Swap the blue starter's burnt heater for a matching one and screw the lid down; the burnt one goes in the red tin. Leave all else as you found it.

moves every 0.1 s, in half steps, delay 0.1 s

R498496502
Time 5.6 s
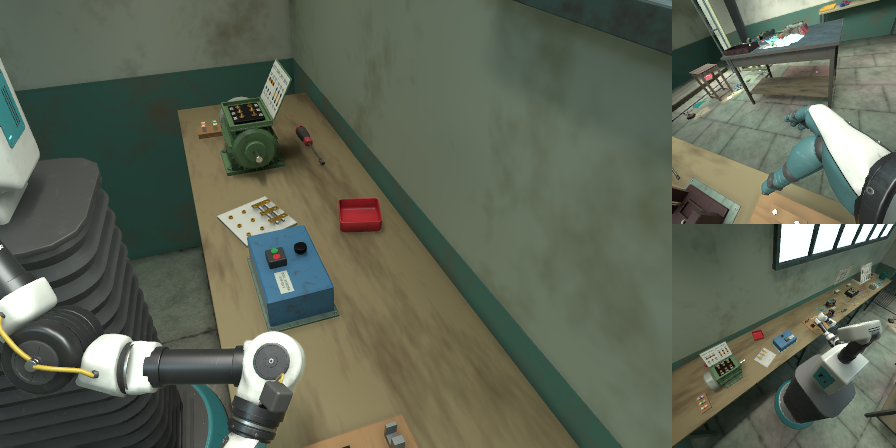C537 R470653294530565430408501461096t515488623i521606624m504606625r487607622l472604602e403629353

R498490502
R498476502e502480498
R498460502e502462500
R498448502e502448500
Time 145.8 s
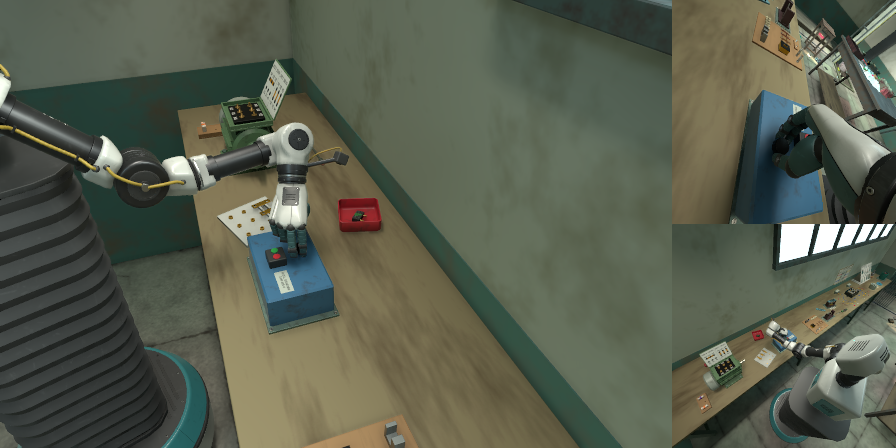C537 R479663444500600500491500400019t515529624i524563626m506563625r490542556l478542551e405616443

R496496500500500500500
hold
Rt504527490i497483494m500488495r500502499
Rt504524491i498484494m500490495
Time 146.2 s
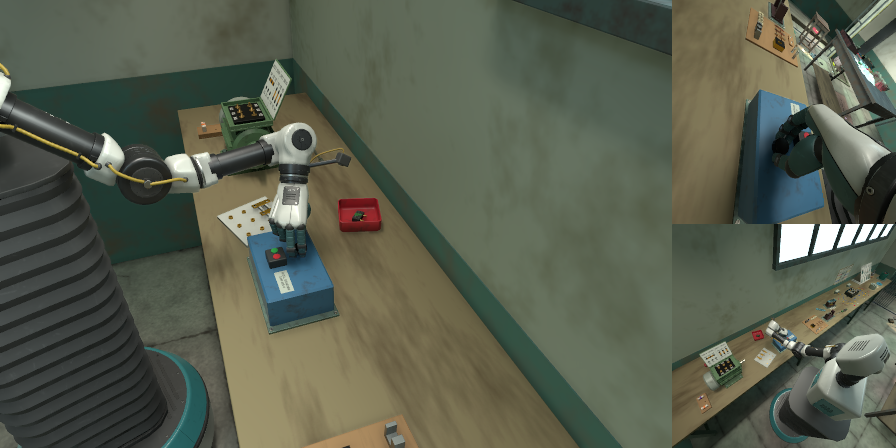C537 R479663444500600500488500401019t515529624i524563626m506562625r490542556l478542551e405615444

hold
R500496500
hold
hold
Rt504527490m500489495
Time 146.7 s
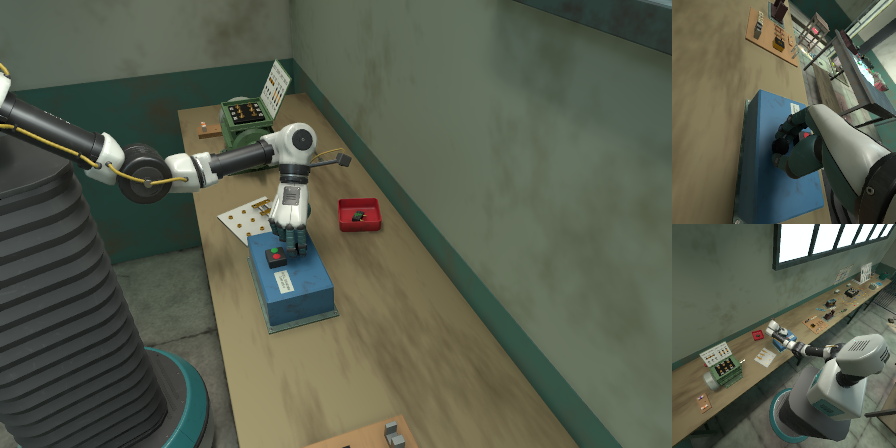C537 R479663444500600500488500401019t515528624i525563625m506563625r490544555l478542551e406615444

R500496500500494500500t502513497i498492498m500494498
R500496500500484500500t500499500i500501500m500501500
R498496500500468498500t500498500i500502500m500502500
R498498502500448498500t500496500i500504500m500504500
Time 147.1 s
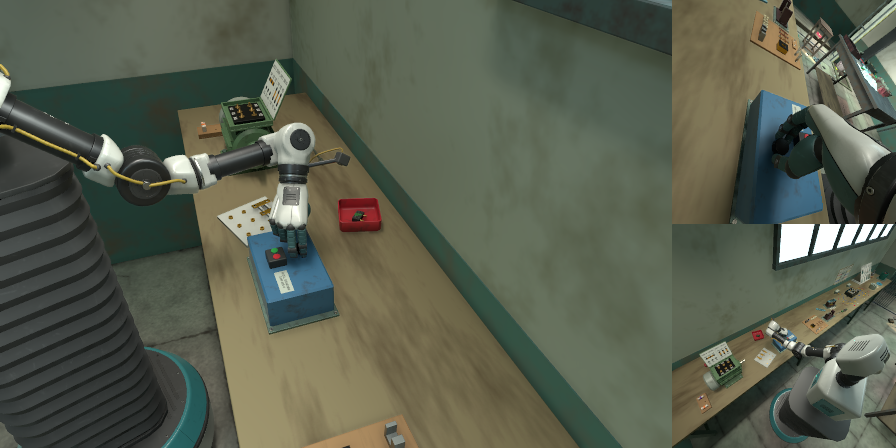C537 R479663444499600500495500400022t515526624i525564626m506564625r490544555l478542551e405616443

R498498502500422500500t501496500i500506500m500505500r500498502l500499502
R498498500500400500500i499505500m500506500r500499504l500499503
R496496500500388500500t501500500i499502500m500503500r500498507l501498506
R496496500500382500500t500501500l500499504
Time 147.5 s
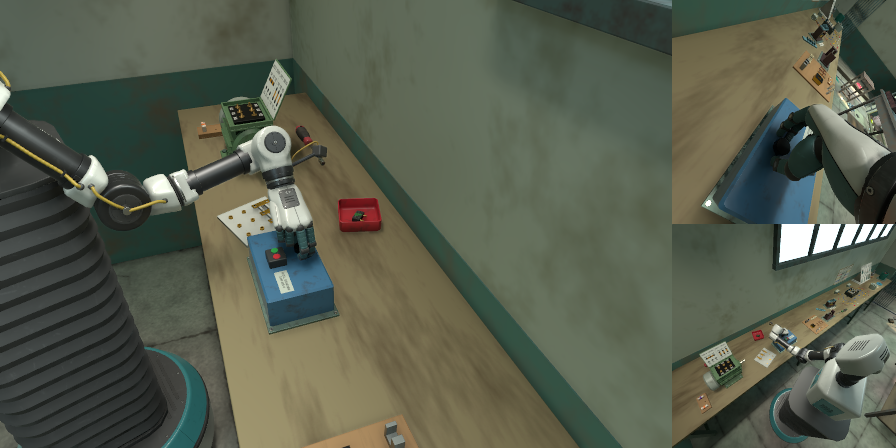C537 R479663444500600500550500413032t515523624i524570626m506570625r490542559l478541553e395626437

R498496500500382498500r500500504l500500502
R498498500500380498500r500500502l500500502
R498496500500380500500r500500502
R498496500500382500500
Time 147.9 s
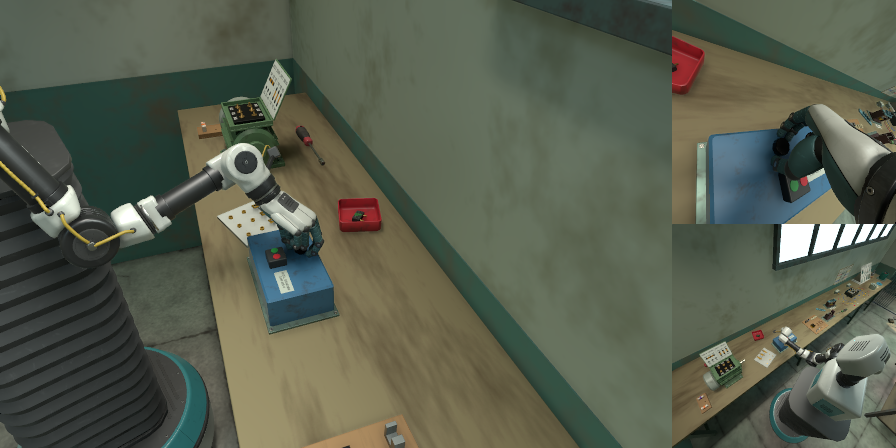C537 R479663444500600499597500477031t515524624i524570626m506570625r490541564l478540557e385633419

R498496500502382500500r500500501l501500501
R498498500502386500500r500499501l501500501
R498496500502392502500
R498496502502398502500r500499501l500499501
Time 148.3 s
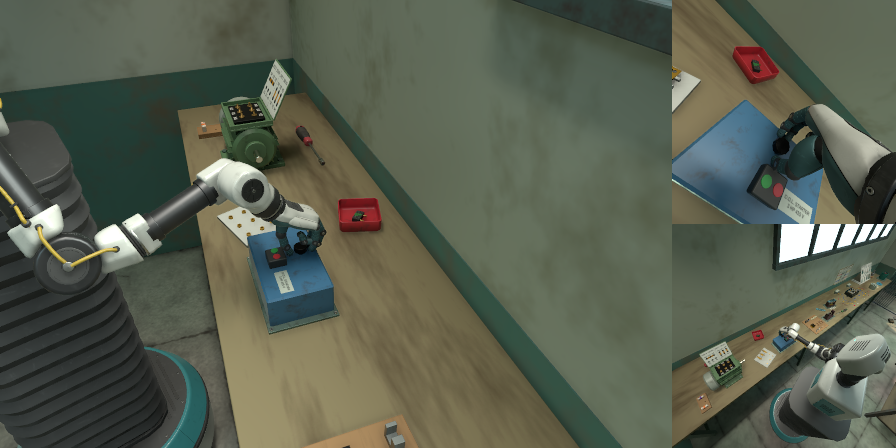C537 R479663444501600499585500553031t515524624i524570626m506570625r490541565l479540559e388628396

R500496502502400502500
R500498500502402502500
R500496500502402502500
R500496500500398502500
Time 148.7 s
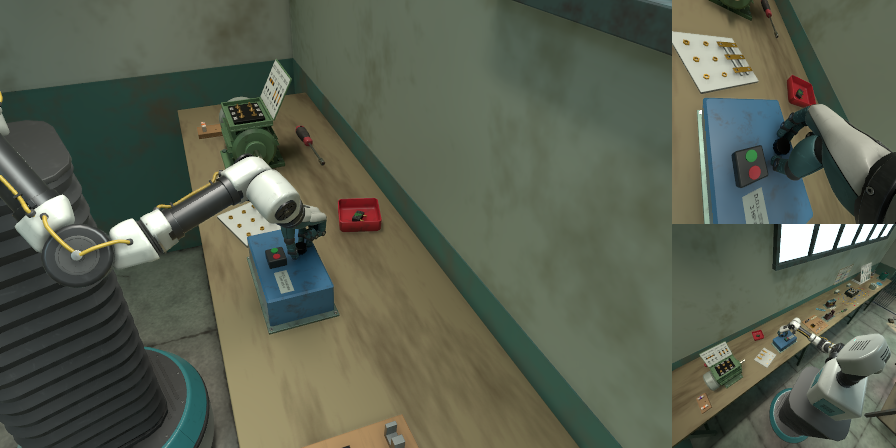C537 R479663444500600500531500595031t515524624i524570626m506570625r490540566l478539559e399619389

R500496500500396500500
R498496502500396500500
R498496502500404500500
R496494502500412500500
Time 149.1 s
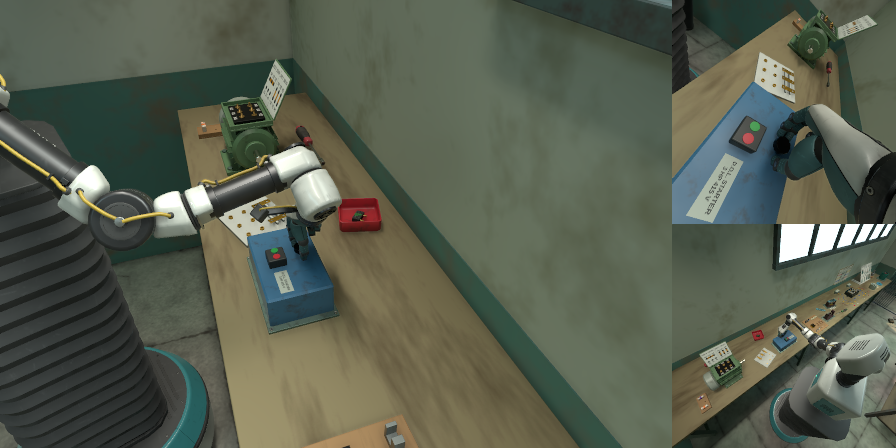C537 R479663444500600500462500593031t515524624i524570626m506570625r490540566l478539559e412612404

R496494502500426502500
R494494500498446502500
R494494500498472500500
hold
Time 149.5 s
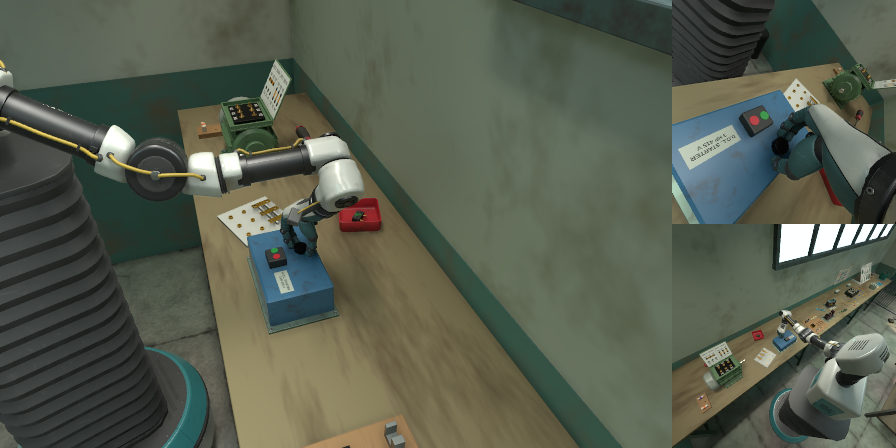C537 R479663445499600501425499566031t515524624i524570626m506570625r490540566l478539559e423600423

hold
hold
hold
hold
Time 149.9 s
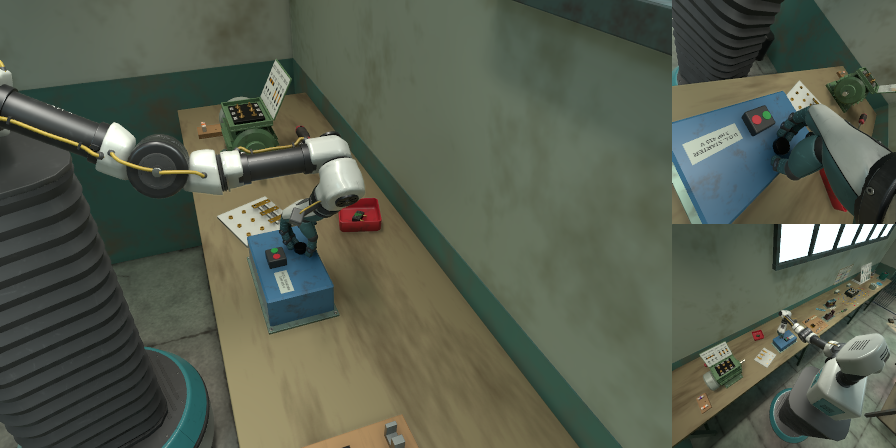C537 R479663444500600500424500565031t515524624i524570626m506570625r490540566l478539559e423599424

hold
R494494502
hold
hold
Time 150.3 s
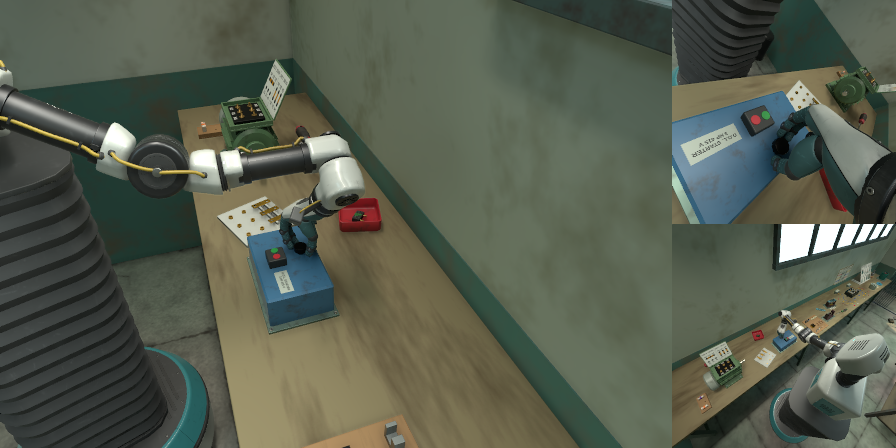C537 R479663445500600500424500566031t515524624i524570626m506570625r490540566l478539559e423600424

hold
R496496500500506500500t500504500i500494500m500495500
R496496500500516500500
R496496498500532500500i500494500m500495500
R496496498500550500500t500499500i500499499m500495500
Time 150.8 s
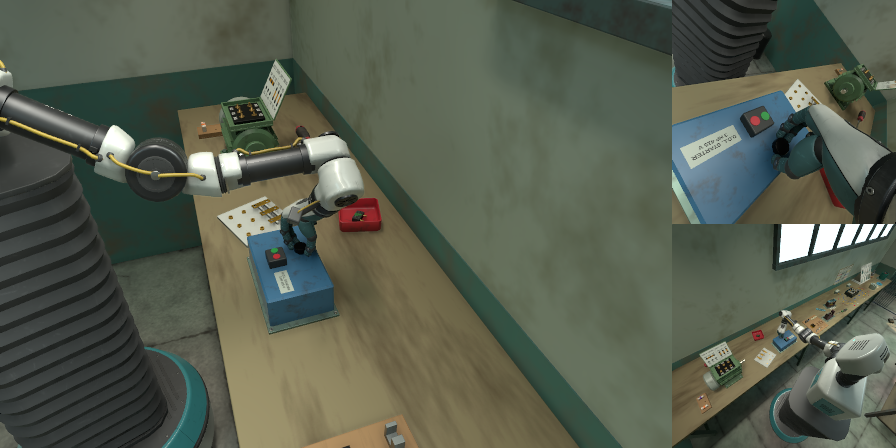C537 R479663445500600500428500569025t515526624i524566626m506566625r490540566l478539559e422601423

R496496498500572498500m500495500
R496496498500590498500t501512497i499491497m500494497r500500499l501500499
R496496498500600500500t503526492i498485496m500489494r500500497l501501497
R496496500502604500500t504535485i497480493m499483491
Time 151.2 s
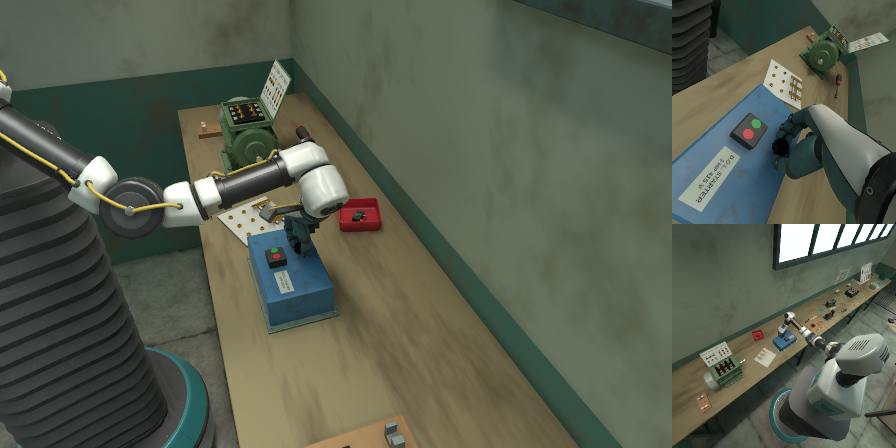C537 R479663445500600499465501594022t515527624i524565625m506564626r490540566l479539559e413612406

R496496500502604500500t505533486r500500497l501500497
R496496500502600498500t505533486i496481493m499482492r500500497l500500498
R496496502500600498500r500500497l500500498
R498496502500602498500t506532486i496480493r500500497l500501498
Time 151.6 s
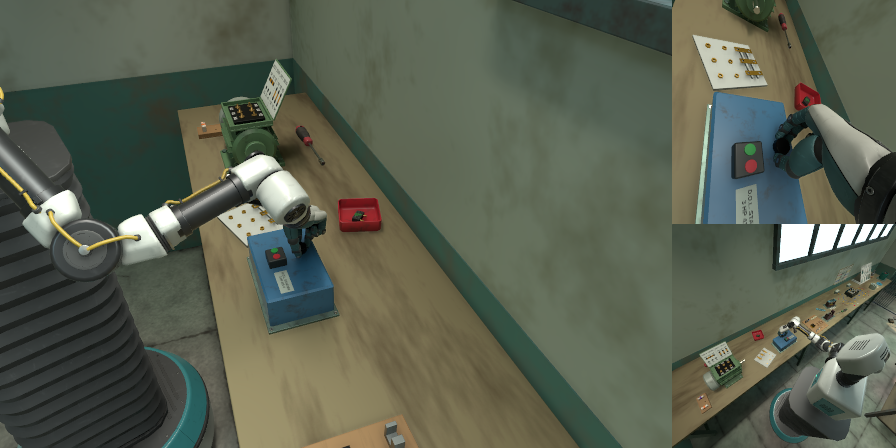C537 R479663444499600500533500594019t513529623i524563625m506564625r490540562l479539556e400618390

R498496502500604500500
R498496500500608500500t507533486r500501497l500501498
R498496500498612500500
R498496500498616500500
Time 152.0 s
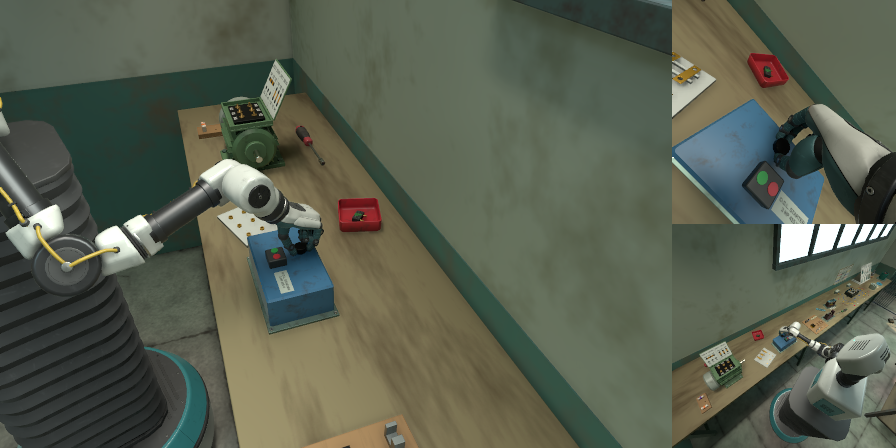C537 R479663445499600501586500551019t513529624i523563626m506564625r490540559l479540553e389627394

R498496500496620500500r500501499l500501498
R498496498496620500500
R496496498496620500500
R496496500496620500500t509533486r499501499
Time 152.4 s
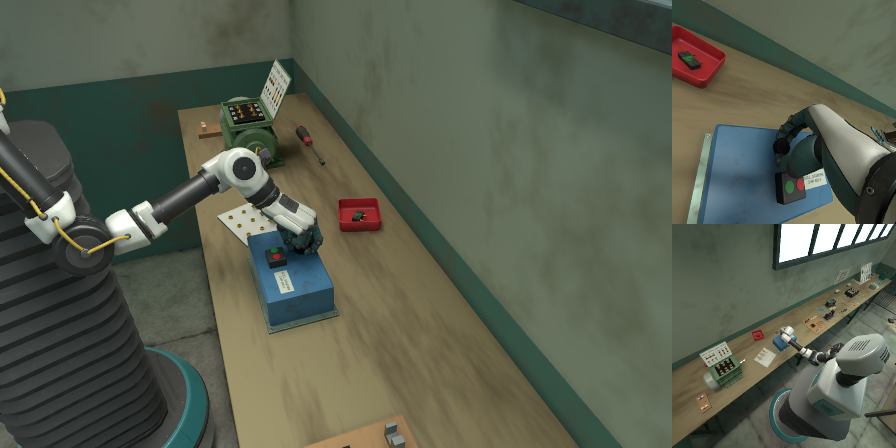C537 R479663445500600501596501473019t512529624i523563626m506564625r490541557l478542551e384633416

R496496500498620502500
R496496500498618502500
R494496498498618502500
R492496498498606502500t514533486m499481491r500501499
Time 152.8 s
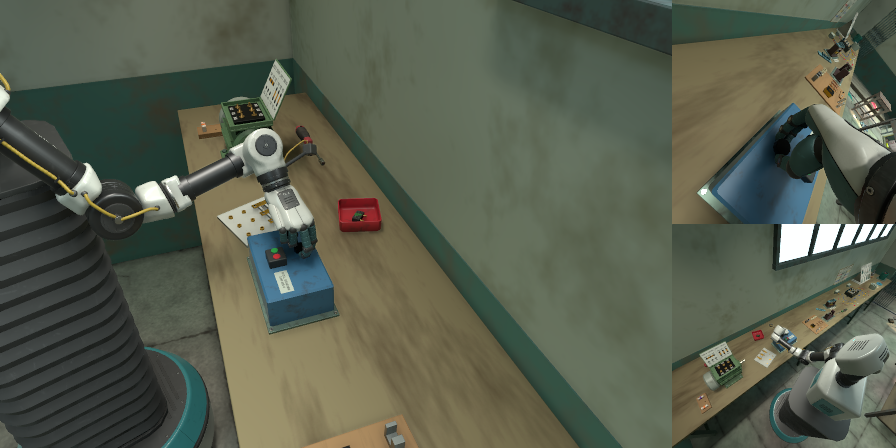C537 R479663445500600501548501412019t509529623i524562625m506565626r490542556l478542551e393627435

R490496499498584502500
R488494499500554502500t519533485i497484493
R494494500500478500500t521534485m498480490
hold
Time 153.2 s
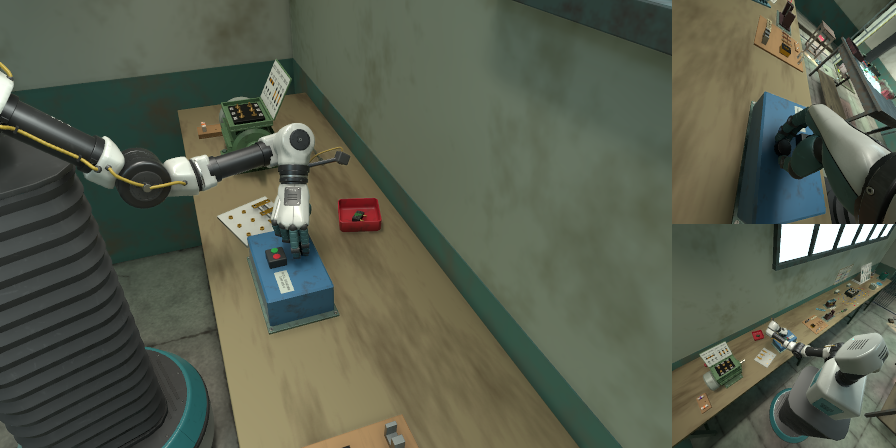C537 R480663444501600499492500400017t504530623i524560625m507565626r490543556l478542550e405616443

Rt523534485
Ri496483493m501482492
hold
R498498500500500500500
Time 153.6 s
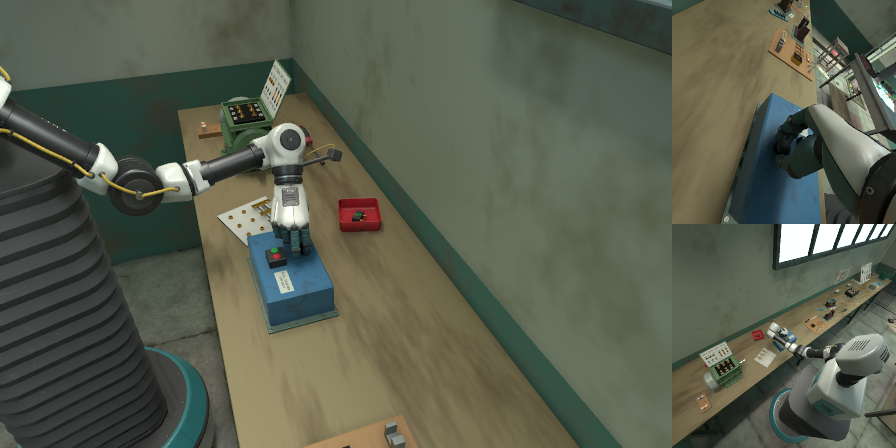C537 R480663444501600500510500400018t509529623i525560625m505564625r490543556l478542550e401620441

hold
Rt520535484i496482492m498481491
hold
R500496500t514524492i497488496m499487495
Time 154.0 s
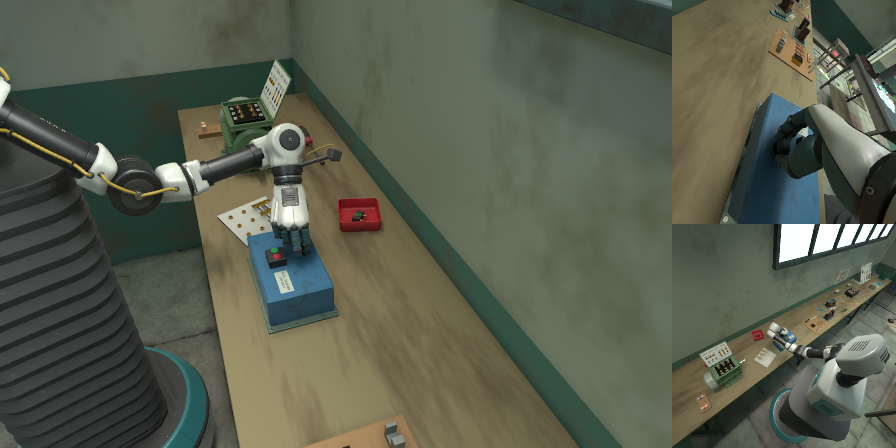C537 R479663444501600500511500401018t510529623i525561625m506564625r490543556l478542550e401620441

R498494500t504506499i499497499m501497499
R498494500500504500500t500498500i500502500m501502500
Rt501497500i500504500m501504500
Rt502494500i500508500m501506500r500500501l500500501
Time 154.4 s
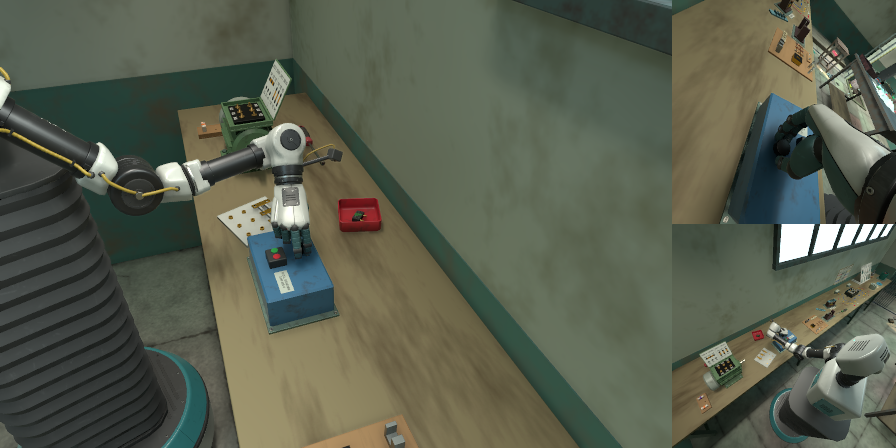C537 R480663444501600500510500400022t508527624i525562625m506566626r490543556l478542550e401620441

Rt505489500i499515500m500512499r500499504l500499504
Rt505491500i499511500m500508499r500497505l501497504
Rt504496501m499504500r500498506l500499504
Rr500500504l500500502
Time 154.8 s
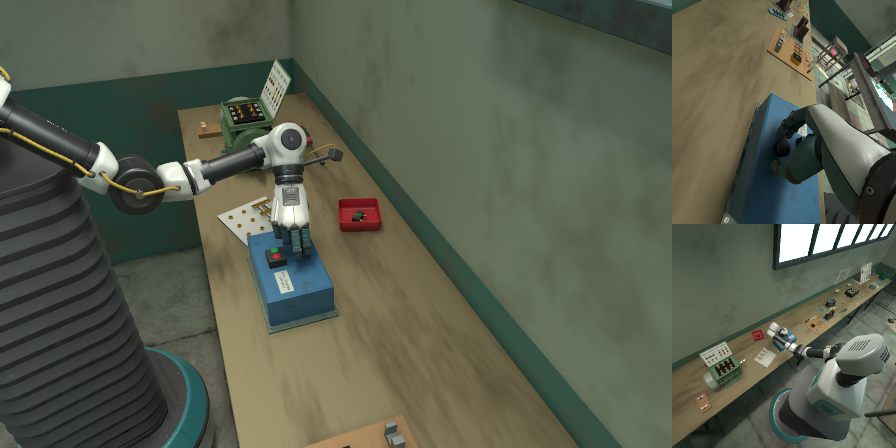C537 R480662444501600500509500400044t513517624i524576625m507576625r490541560l478540554e401620441

Rr500501504l501500502
Rt501501500r500500502l501500502
Rr500500502
R498494500l500500502
Rr500500501
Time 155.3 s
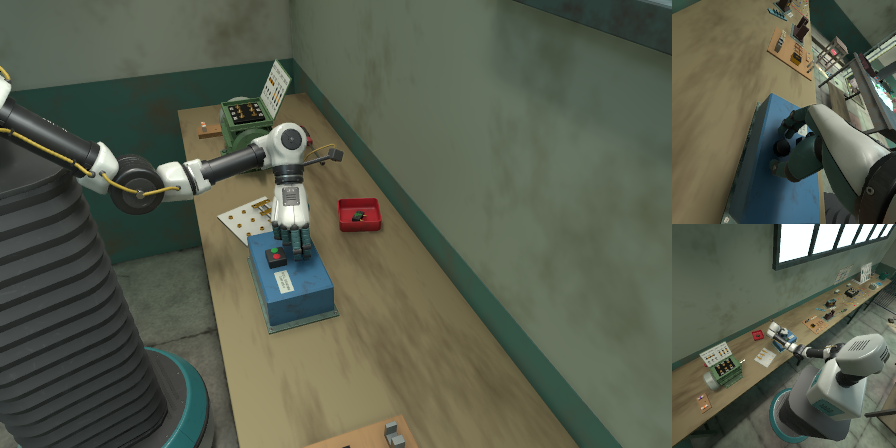C537 R480662444501600500509500400043t515518624i524576625m506576625r490541565l479540557e401620441

R498492500500498500500
R496486502498494500500l500500501
R496474502494488498500
R494458504490482495500l501499501
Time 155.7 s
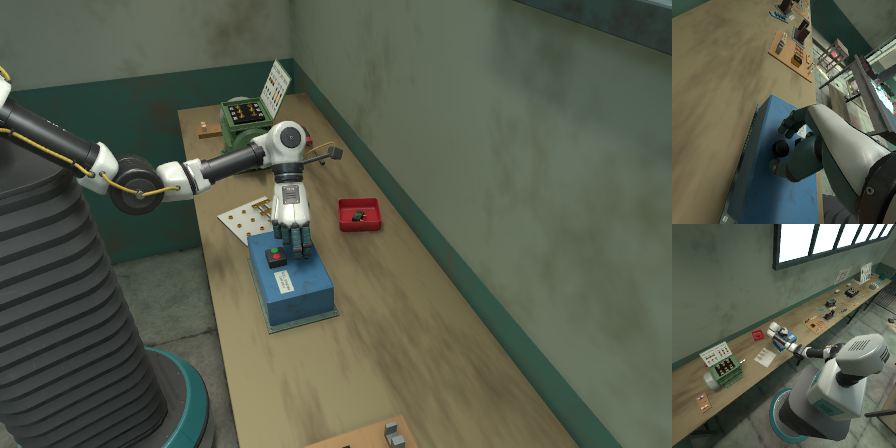C537 R480661444501600499512499401043t515518624i524576625m506576625r490541566l478540559e401620441

R494446506488476495500
R491438510486472495500
R487436513484470495500
R481438521484468495500
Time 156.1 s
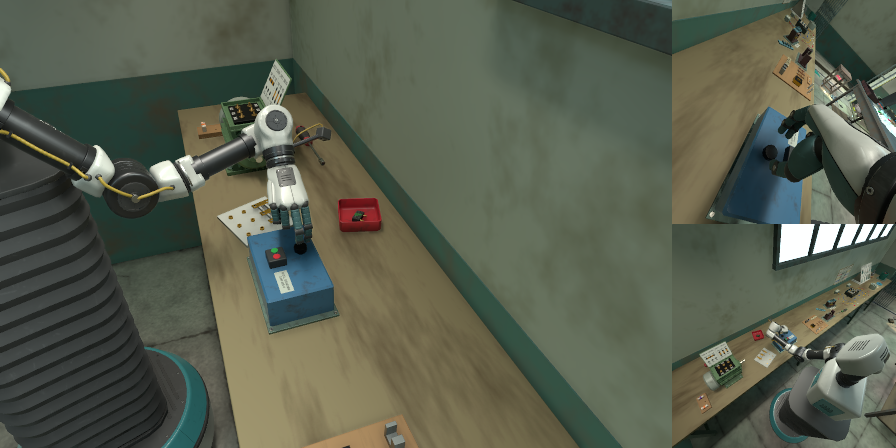C537 R479650445505599491528490405043t515518624i524576625m506576625r490541566l479539560e398622442

R479442525486468495500
R479444525486470495500
R481450523486474495500
R483460519490480497500
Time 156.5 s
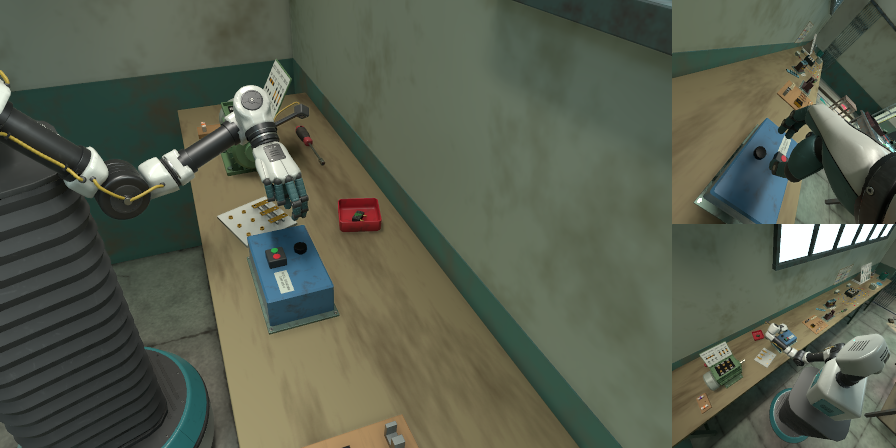C537 R476639450511598483547480414043t515518624i524576625m506576625r490541566l479539560e392625445

R487472511492486498500
R492486506
hold
R498496500
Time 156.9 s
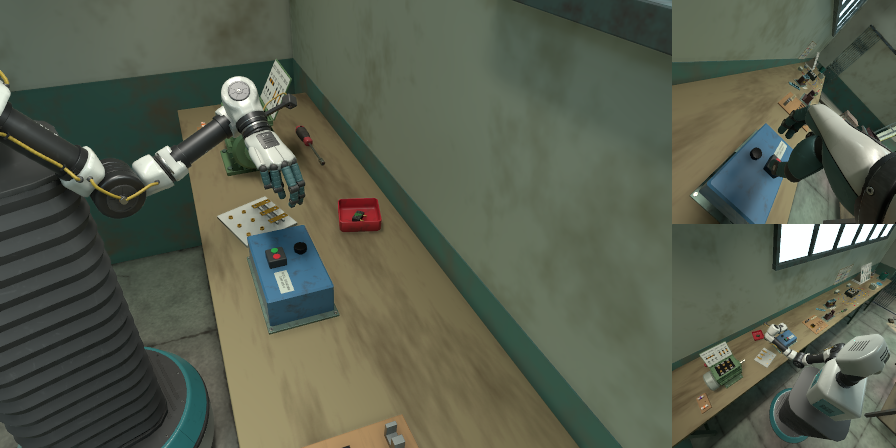C537 R474635452513597479554475420043t515518624i524576625m506576625r490541566l479539560e389626447

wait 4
R500498500
hold
hold
hold
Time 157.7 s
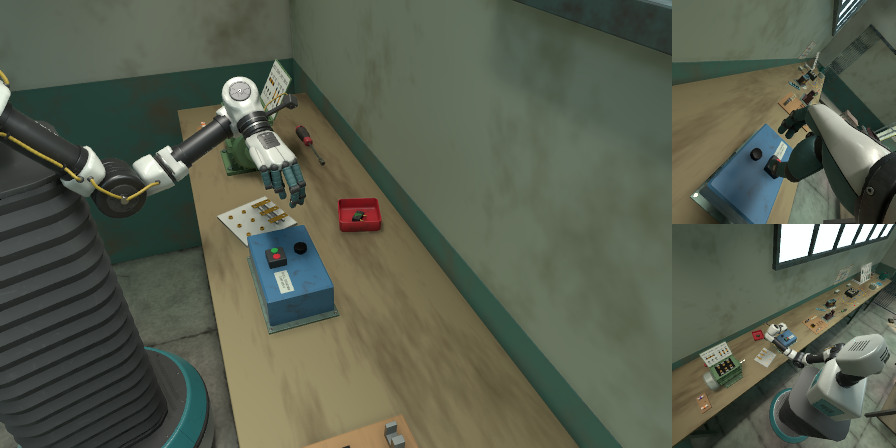C537 R474635452513597479554475420043t515518624i524576625m506576625r490541566l479539560e389625447

hold
hold
R496496502
hold
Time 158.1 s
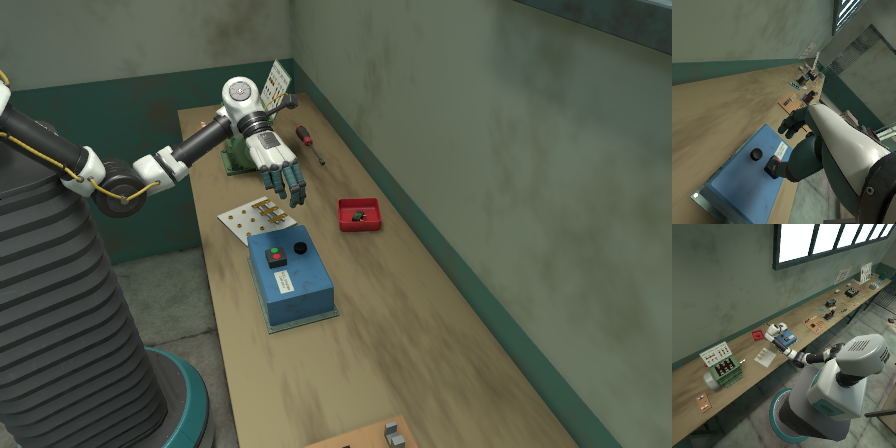C537 R474635452514597479554475419043t515518624i524576625m506576625r490541566l479539560e389625447

hold
hold
hold
hold
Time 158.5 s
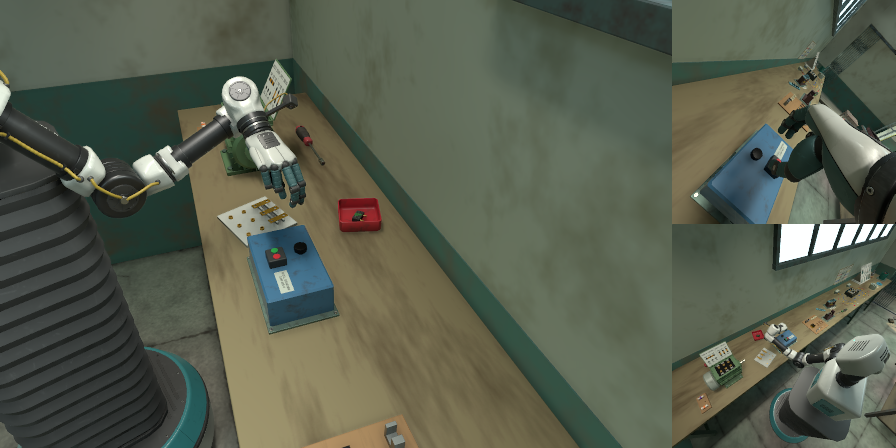C537 R474635452514597479554475419043t515518624i524576625m506576625r490541566l479539560e389625447

done
